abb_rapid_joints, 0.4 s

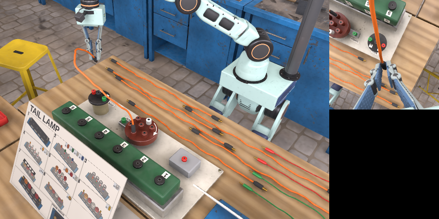R joints 47 52 8 30 4 96 -82, 524 -429 227, 13 10 -99, 64 -77 1, 14. Torso joints 303. Base. Camera 1143 438 905, -57 -47 -68, -65 76 2
MoveAbsJ [47.2,52.1,7.7,30.1,3.6,96.3,-82.1], vmax, fine, tool0;
g_MoveTo 13.7;
Set_torso [302.6];
Set_base [0.0,0.0,0.0];

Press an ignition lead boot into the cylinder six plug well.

MoveAbsJ [48.7,52.6,13.8,36.1,15.8,80.8,-68.8], vmax, fine, tool0;
g_MoveTo 0.1;
Set_base [-0.2,0.1,0.0];
